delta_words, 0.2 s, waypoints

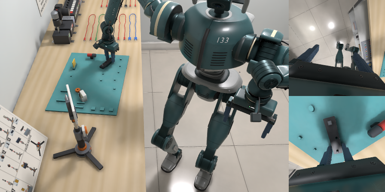R -203 998 1288, 0 100 0, -83 0 55, 32. L 312 672 531, 0 100 0, -85 0 53, 110. Base. Camera 1025, 0 71 70, 100 0 0

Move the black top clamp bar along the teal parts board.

R right 0 close 32 B500500500
